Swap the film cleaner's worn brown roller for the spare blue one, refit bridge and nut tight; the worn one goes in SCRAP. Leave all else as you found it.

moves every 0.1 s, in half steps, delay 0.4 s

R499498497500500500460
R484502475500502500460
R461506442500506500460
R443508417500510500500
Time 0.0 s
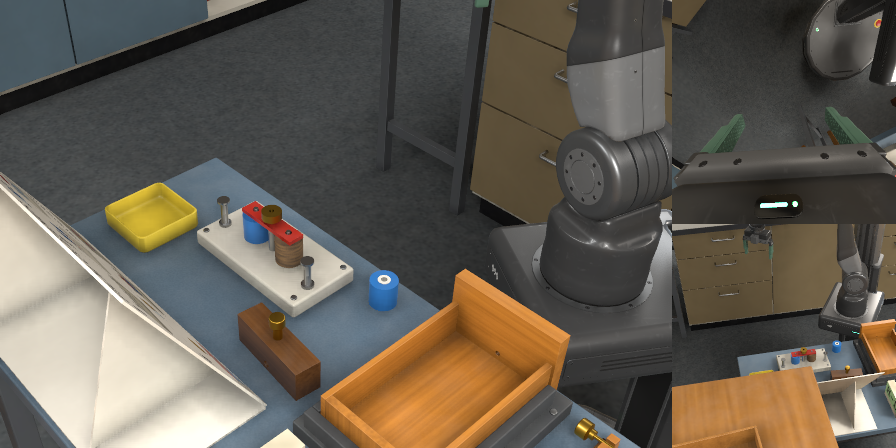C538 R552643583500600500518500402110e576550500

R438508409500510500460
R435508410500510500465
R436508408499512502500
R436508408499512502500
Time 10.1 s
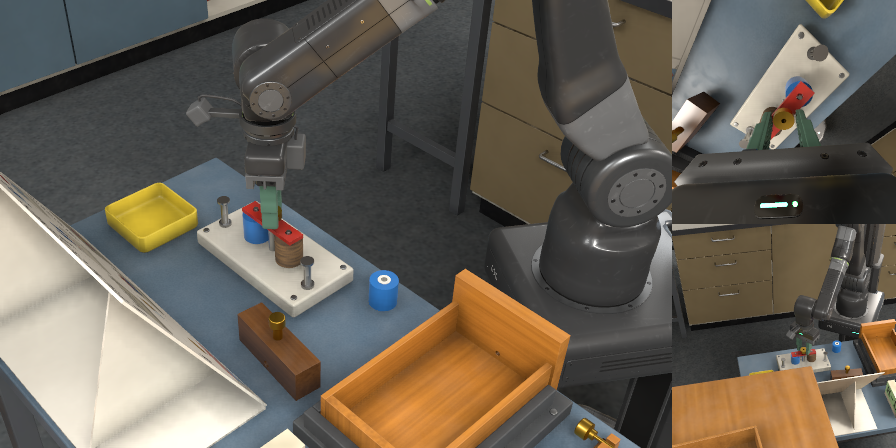C538 R477678479500600500507500600035e544556471

R503500499500590500500
R503498499500610500500
R503498499500614500500
R502498501500614500500
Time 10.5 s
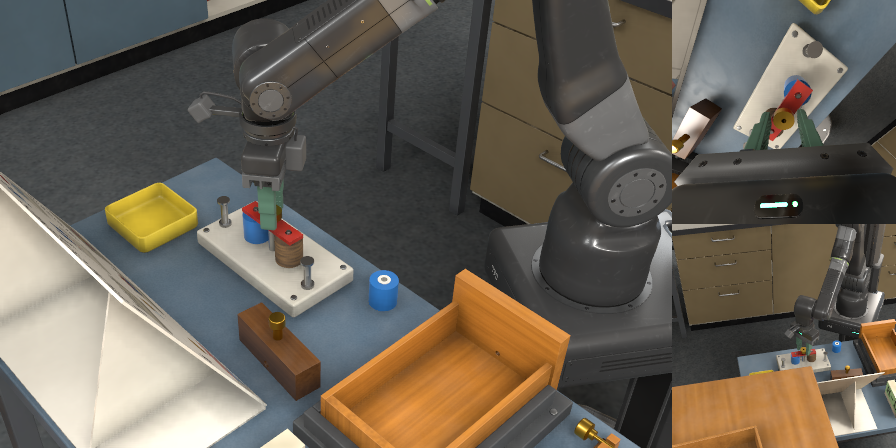C538 R477679479500600500527500596035e544556471

R502498501500612500500
R502500501500612500500
R503500499501614498500
R503498499501614498500
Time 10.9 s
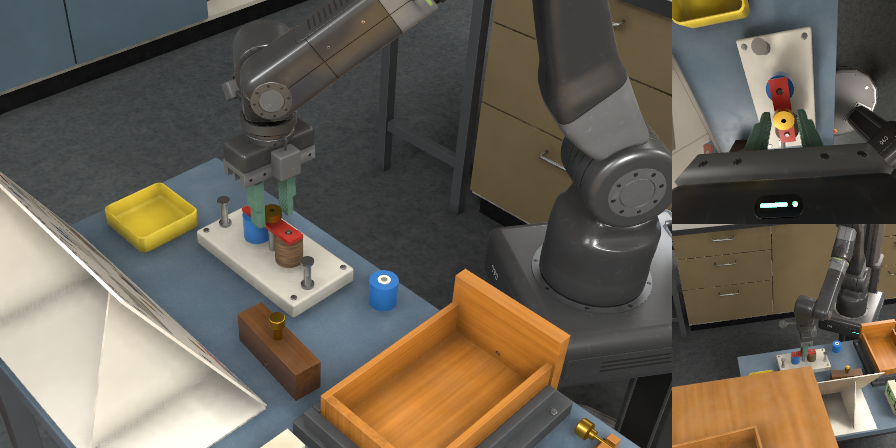C538 R477679479500600500589500546035e544556471

R500498500500614500500
R502498501500614500500
R502500501500612500500
R503498499500612500500
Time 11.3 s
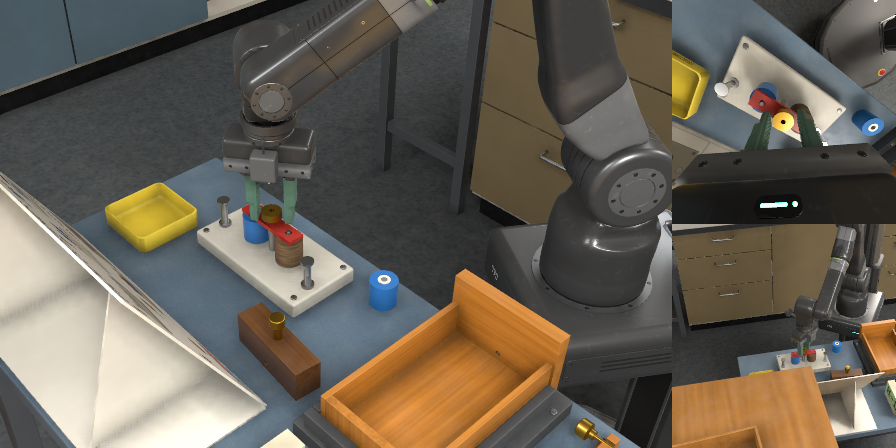C538 R477679479500600500594500465035e544556471

R503498499500614500500
R503498499500614500500
R502500501500614500500
R502500501500612500500
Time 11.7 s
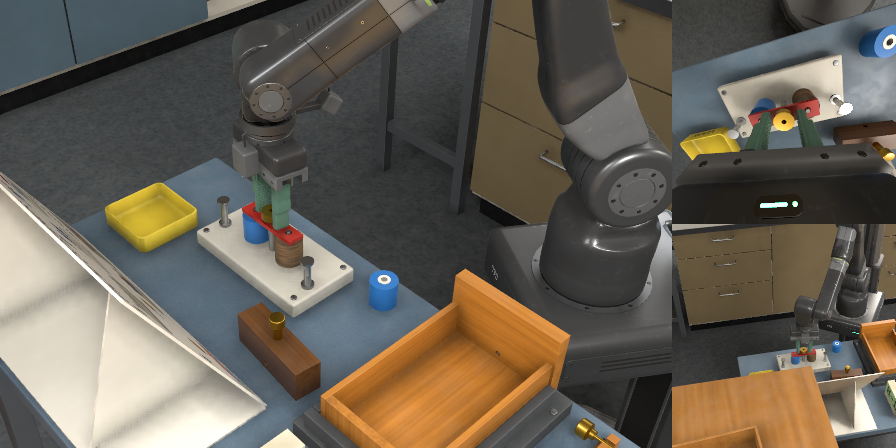C538 R477679479500600500537500407035e544556471

R502498501500612500500
R503498499500614500500
R501498498500614500500
R500500500500614500500
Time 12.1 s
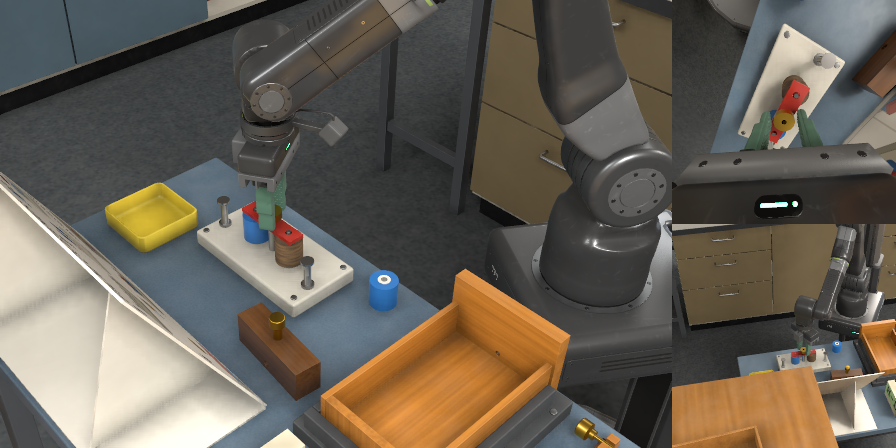C538 R477679479500600500456500410035e544556471

R502500501500614500500
R502498501500612500500
R503498499500612500500
R503498499500614500500
